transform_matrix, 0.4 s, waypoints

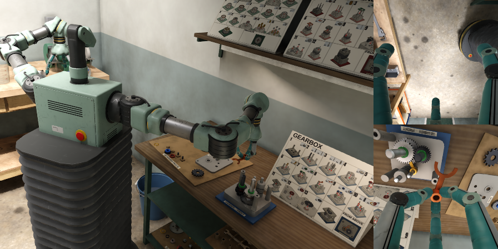R 238 -642 195, 0 0 -100, 77 64 0, 15, tips 0 -15 146, 14 8 146, -13 8 146. L 460 449 321, 0 0 -100, 0 -100 0, 142, tips 0 82 147, 71 -41 147, -71 -41 147. Base. Camera -868 -699 842, 86 25 -44, 32 -94 9
right matrix: -0.637 0.771 0.001 0.238 0.771 0.637 0.004 -0.642 0.002 0.003 -1.000 0.195; gripper: 0.015; thumb: 0.000 -0.015 0.146; index: 0.014 0.008 0.146; middle: -0.013 0.008 0.146
left matrix: 1.000 0.000 -0.002 0.460 0.000 -1.000 0.000 0.449 -0.002 0.000 -1.000 0.321; gripper: 0.142; thumb: 0.000 0.082 0.147; index: 0.071 -0.041 0.147; middle: -0.071 -0.041 0.147
base: 0.000 0.000 0.000

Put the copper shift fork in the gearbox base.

right matrix: -0.406 0.914 -0.005 0.202 0.914 0.406 -0.001 -0.700 0.001 -0.005 -1.000 0.185; gripper: 0.000; thumb: 0.000 -0.007 0.143; index: 0.002 0.001 0.140; middle: -0.003 0.002 0.141
left matrix: 1.000 0.000 -0.001 0.460 0.000 -1.000 -0.001 0.450 -0.001 0.001 -1.000 0.320
